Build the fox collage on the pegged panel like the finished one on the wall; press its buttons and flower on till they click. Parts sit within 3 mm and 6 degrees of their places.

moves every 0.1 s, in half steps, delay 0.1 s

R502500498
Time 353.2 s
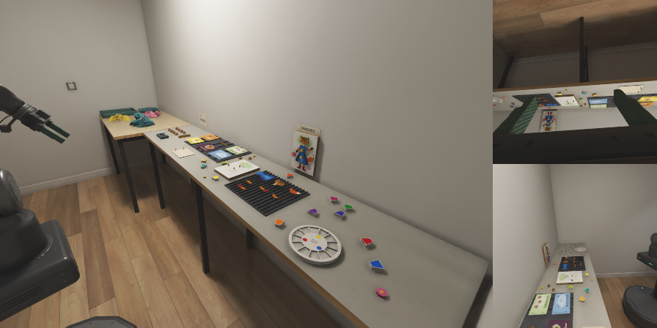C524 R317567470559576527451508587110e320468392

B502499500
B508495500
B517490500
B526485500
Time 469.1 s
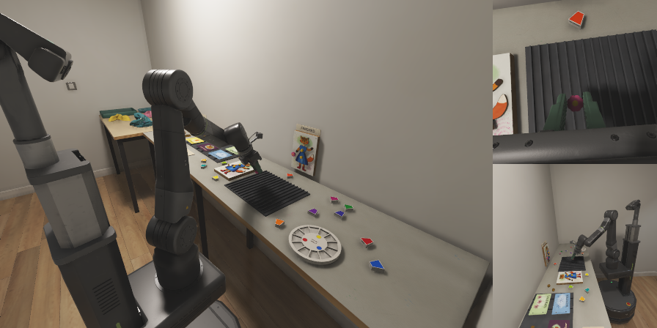C524 R513614493541586528558499418023e448514410

R437504592502474500500
R435506592500474502500
R435508590500474502500
R434508588502476500500
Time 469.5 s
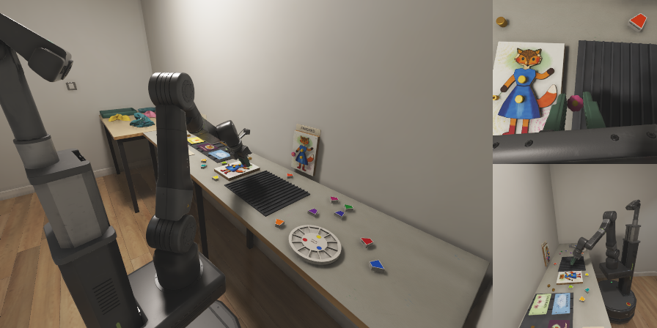C524 R499616513534587536573500431023e447516420

R434510588502478500500
R434512586500478500500
R437516580500478500500
R441520571502482500500
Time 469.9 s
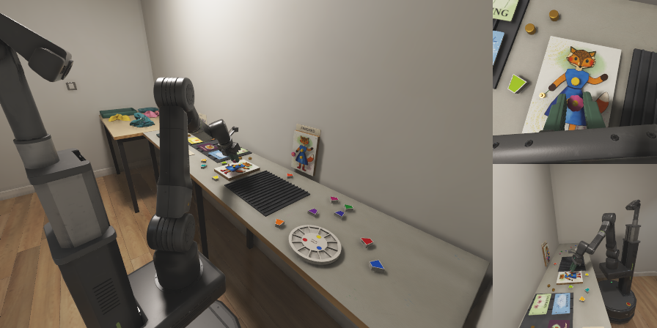C524 R484618533528587541583499445023e445519432

R456522553502490500500
R474522532
R487514514502498500500
hold
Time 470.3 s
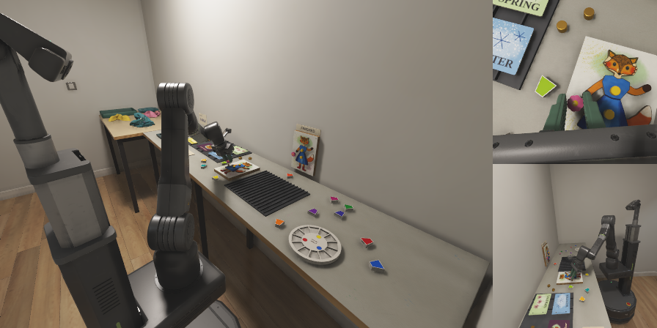C524 R476623543525586543587500450023e443524441

R501500496
hold
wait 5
R503496496
hold
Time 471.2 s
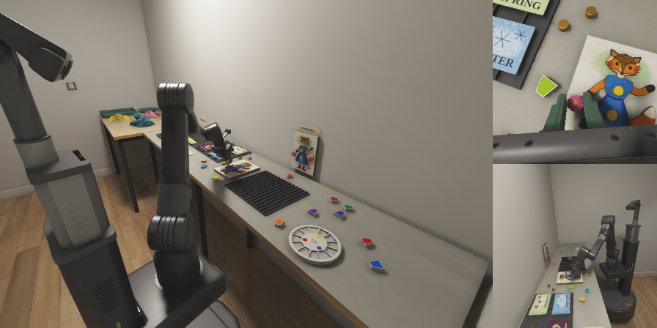C524 R476624543525586544587500451023e443524442

R503498496
hold
hold
R500502498
R500504498
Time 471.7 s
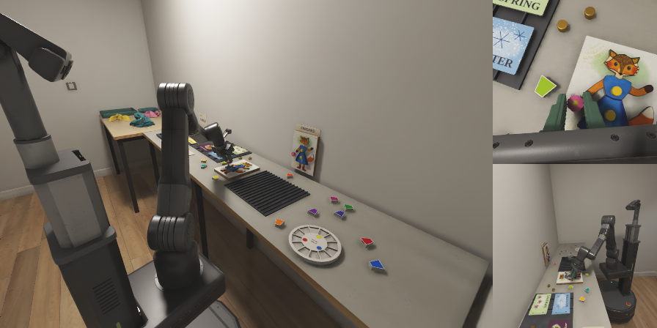C524 R476624543525586544587500451023e443524442

R500506498
R500506498500498500500
R500506498
R500506498
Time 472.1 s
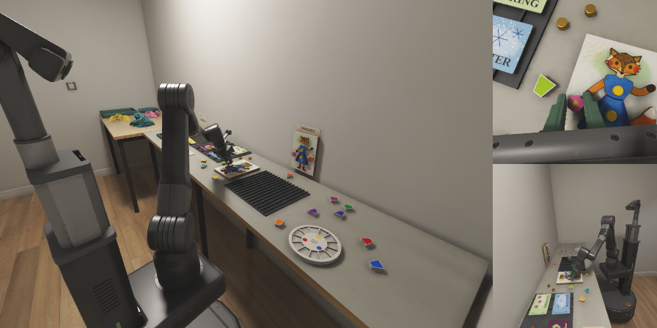C524 R476625543525586544587500451023e443524443

R500506498
R500502498
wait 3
R500506498
R500508498
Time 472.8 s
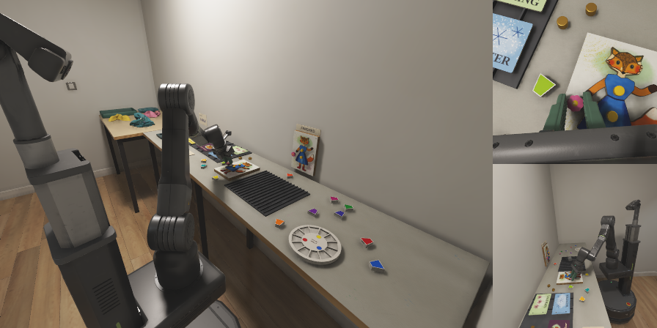C524 R476626543525586544587500451023e443525443

R500510498
R500512498
hold
R500512498
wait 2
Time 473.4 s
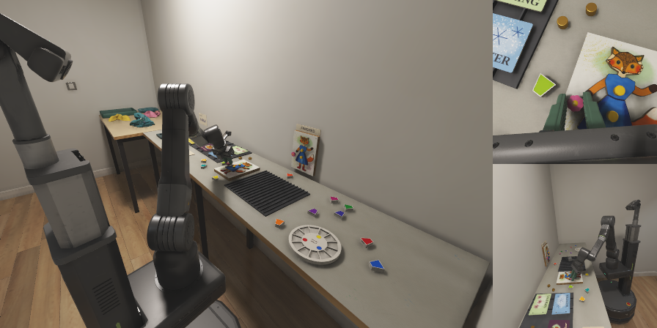C524 R476626543525586545587500451023e443525443

hold
R500508498
R500504498
R500500498
R500498498
hold
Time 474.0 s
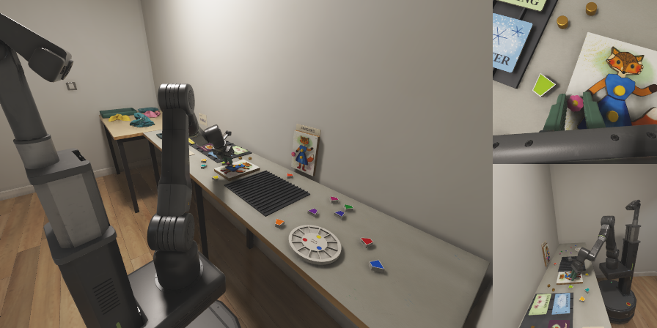C524 R476626543525586544587500451023e443525443

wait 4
R500496498500500500510
R500496498500500500509
hold
hold
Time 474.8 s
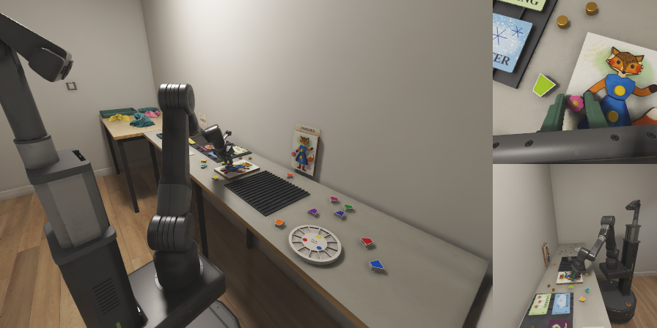C524 R476626543525586544587500451033e443525443

hold
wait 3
R501496496
R501488496
R501470496
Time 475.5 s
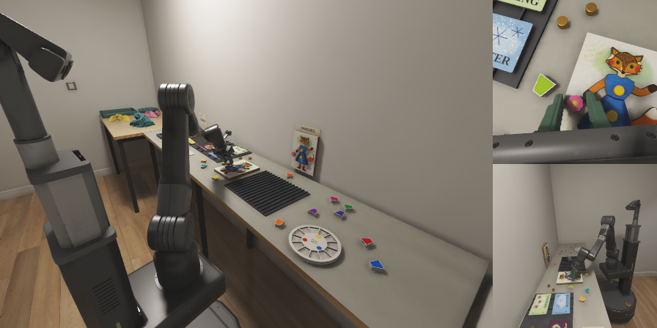C524 R476626543525586544587500451032e443525443

R499452494500500500538
R495432481
R492420464
R489420445
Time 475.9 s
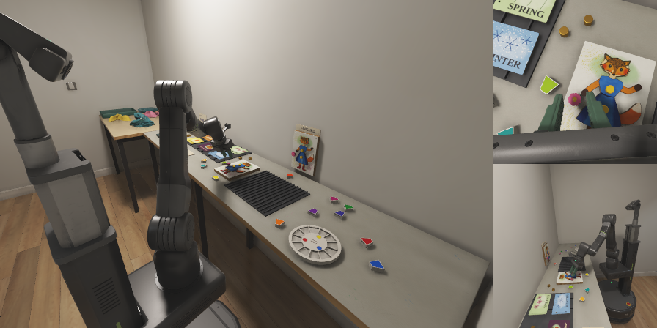C524 R475614540525586544587500451032e443522437

R486432430
R482446418
R479460411
R479470411
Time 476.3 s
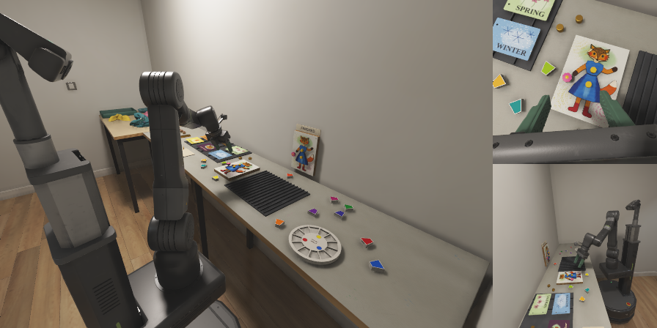C524 R472600524525586544587500452070e441515418

R482480418
R487488435
R492494456
R496498477
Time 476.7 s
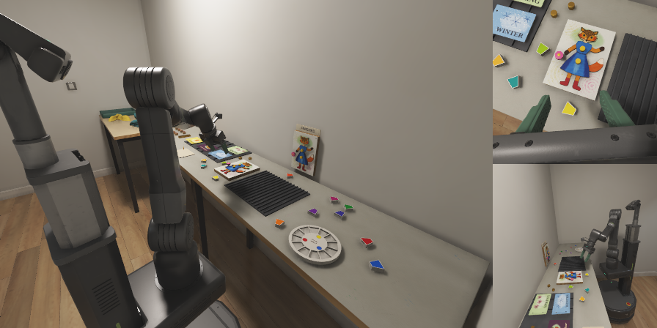C524 R468596508525586544587500452070e441512399

R498500489
hold
hold
hold
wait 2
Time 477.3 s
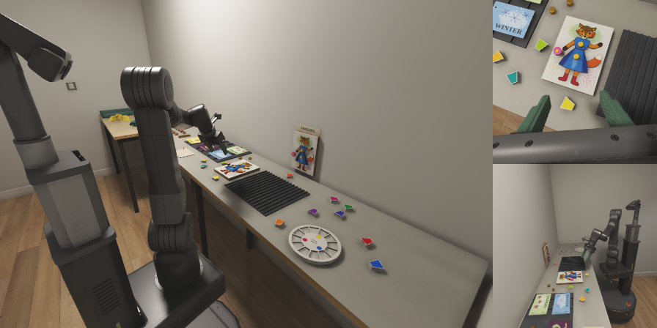C524 R468596506525586544587500451070e441512396

R500500502
hold
hold
hold
hold
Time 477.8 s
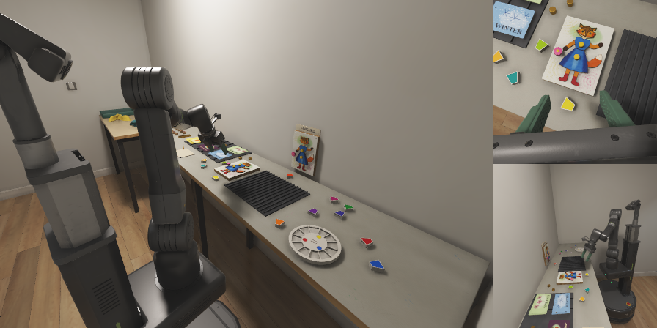C524 R467596507525586544587500451070e441512396

hold
hold
hold
hold
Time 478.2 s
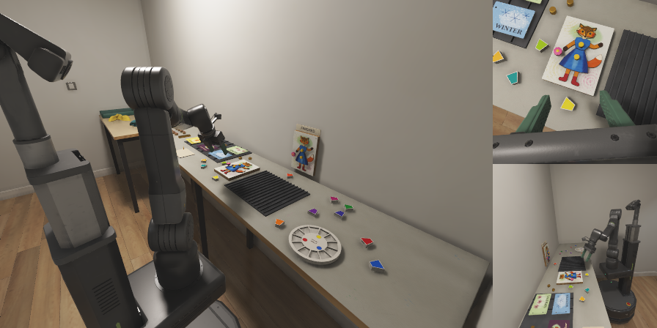C524 R467596507525586544587500451070e441512396

hold
hold
hold
hold
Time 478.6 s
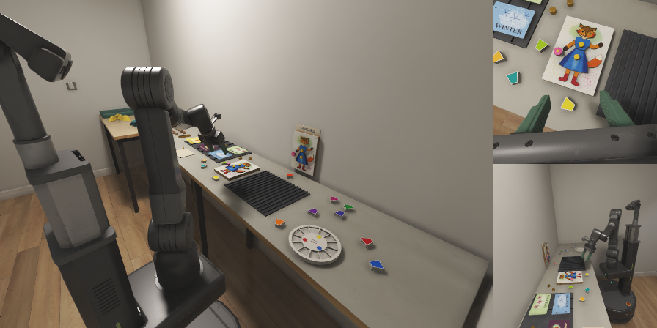C524 R467596507525586544587500451070e441512396

done
